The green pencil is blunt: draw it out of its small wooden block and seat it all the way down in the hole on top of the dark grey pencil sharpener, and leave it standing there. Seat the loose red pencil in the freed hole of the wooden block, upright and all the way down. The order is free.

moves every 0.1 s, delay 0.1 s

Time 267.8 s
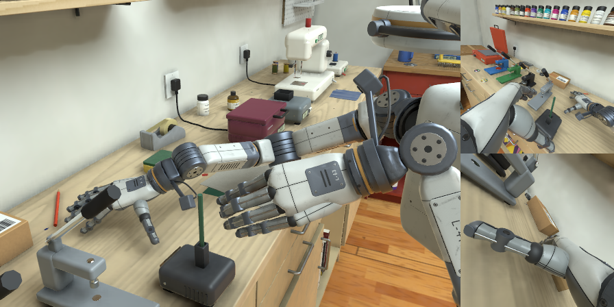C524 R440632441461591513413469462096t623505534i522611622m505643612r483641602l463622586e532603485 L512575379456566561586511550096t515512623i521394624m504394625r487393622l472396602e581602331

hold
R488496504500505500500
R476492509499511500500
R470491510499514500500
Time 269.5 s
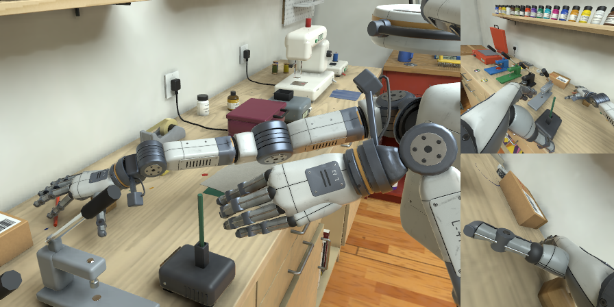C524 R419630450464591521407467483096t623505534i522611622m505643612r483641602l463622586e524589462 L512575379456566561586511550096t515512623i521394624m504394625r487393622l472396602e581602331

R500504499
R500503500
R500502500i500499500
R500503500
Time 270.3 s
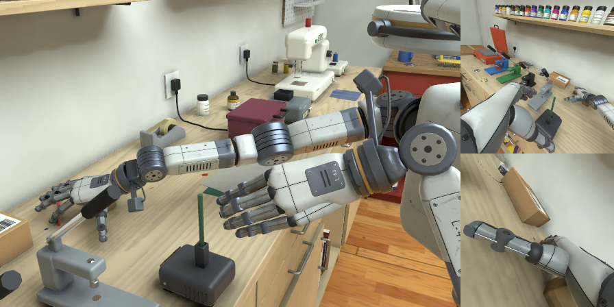C524 R419633450464591521407467483096t623505534i521610622m505643612r483641602l463622586e524589461 L512575379456566561586511550096t515512623i521394624m504394625r487393622l472396602e581602331

Ri500501500
Ri500501500
hold
R500497500
R500493501
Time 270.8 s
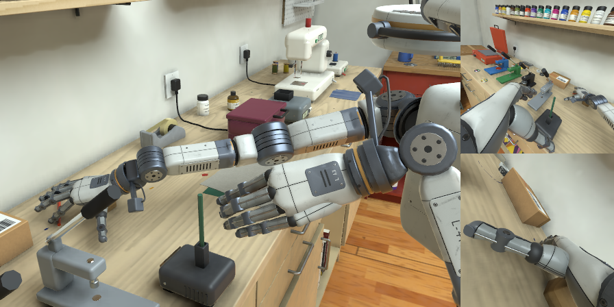C524 R419633450464591521407467483096t623504534i521610622m505643612r483641602l463622586e524589461 L512575379456566561586511550096t515512623i521394624m504394625r487393622l472396602e581602331

R502493502
R507497503
R507499504
R503500502
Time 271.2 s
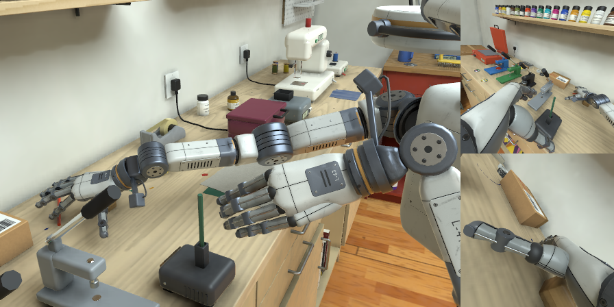C524 R420631450464591521407467483096t623504534i521610622m505643612r483641602l463622586e524592465 L512575379456566561586511550096t515512623i521394624m504394625r487393622l472396602e581602331

hold
hold
hold
R500502500
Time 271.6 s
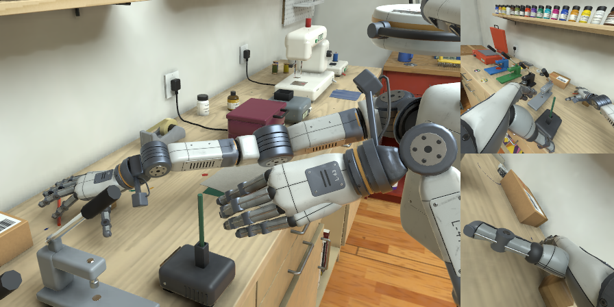C524 R421631451464591521407467483096t623504534i521610622m505643612r483641602l463622586e525593467 L512575379456566561586511550096t515512623i521394624m504394625r487393622l472396602e581602331

R500503500
hold
hold
hold
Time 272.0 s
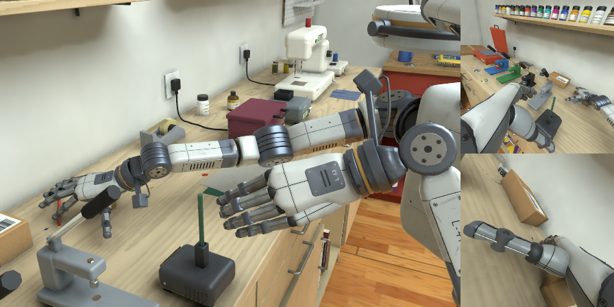C524 R421632451464591521407467483096t623504534i521611622m505643612r483641602l463622586e525593467 L512575379456566561586511550096t515512623i521394624m504394625r487393622l472396602e581602331

R501501500
R501502500
Ri500499501
R500502500i501497501
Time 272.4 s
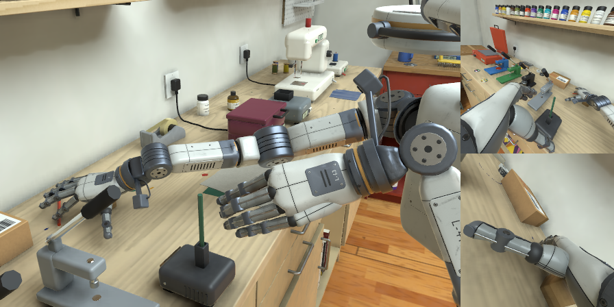C524 R421632451464591521407467483096t623504534i521611622m505643612r483641602l463622586e525594467 L512575379456566561586511550096t515512623i521394624m504394625r487393622l472396602e581602331

R501502500i501495502
R503502500
R504503501500499499500i501498501
R505503500i501500500
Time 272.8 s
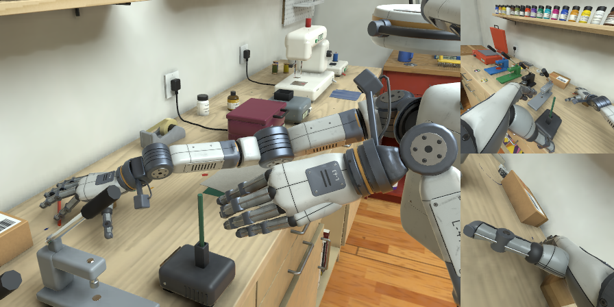C524 R422632450463591520407466483096t623504534i521608623m505643612r483641602l463622586e525594468 L512575379456566561586511550096t515512623i521394624m504394625r487393622l472396602e581602331

R505503500501498499500i501502499
R505503500i502504499
R506502499500498499500i502506497
R506501499500498499500
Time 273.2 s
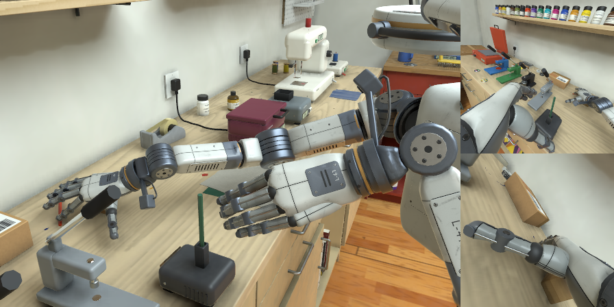C524 R424632450463591520408467480096t623504534i522613621m505643612r483641602l463622586e526596471 L512575379456566561586511550096t515512623i521394624m504394625r487393622l472396602e581602331

R504501500i501500500
Ri499496502
Ri498493504
Ri497493503
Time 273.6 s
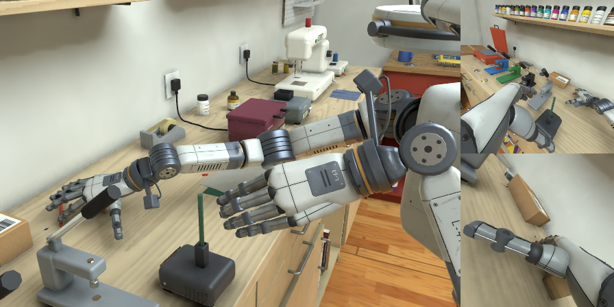C524 R425632450463591519408467479096t623504534i523615620m505643612r483641602l463622586e527598473 L512575379456566561586511550096t515512623i521394624m504394625r487393622l472396602e581602331

Ri497493503
Ri498491504
hold
Ri502496502
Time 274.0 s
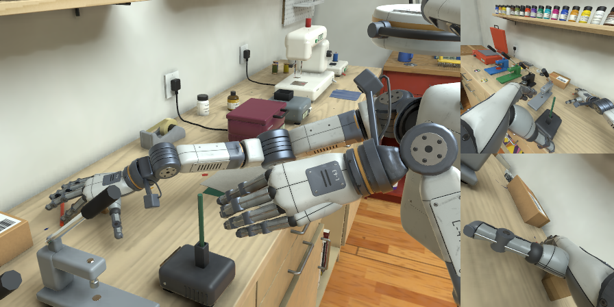C524 R425632450463591519408467479096t623504534i519607624m505643612r483641602l463622586e527598473 L512575379456566561586511550096t515512623i521394624m504394625r487393622l472396602e581602331

Ri504500500
Ri506503499
Ri507507498
Ri507510496
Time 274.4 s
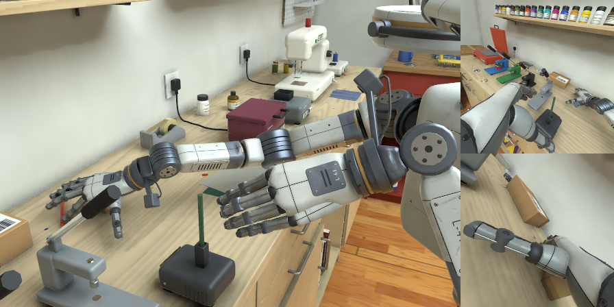C524 R425632450462591519408466479096t623504534i522607624m505643612r483641602l463622586e527598473 L512575379456566561586511550096t515512623i521394624m504394625r487393622l472396602e581602331

Ri504509496
Ri499504498
Ri493497502
Ri490489505
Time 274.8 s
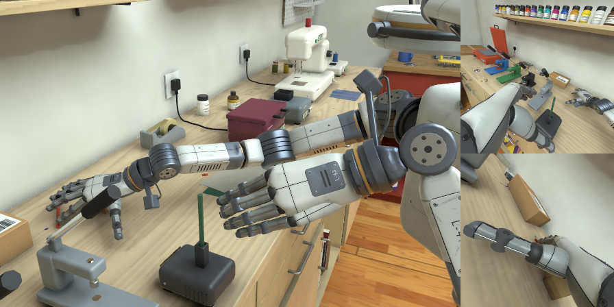C524 R425633450463591519408467479096t623504534i526617619m505643612r483641602l463622586e527598473 L512575379456566561586511550096t515512623i521394624m504394625r487393622l472396602e581602331

R500500499i492489505
R501501498i499496502
R502501496i503501500
R502502495i504503499
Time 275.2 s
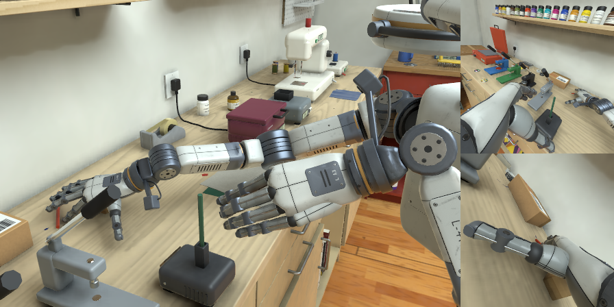C524 R426633449463591519408467479096t623504534i518607624m505643612r483641602l463622586e527598473 L512575379456566561586511550096t515512623i521394624m504394625r487393622l472396602e581602331

R503502493i502503499
R504502493
R504502492i501503499
R504502491i502502499
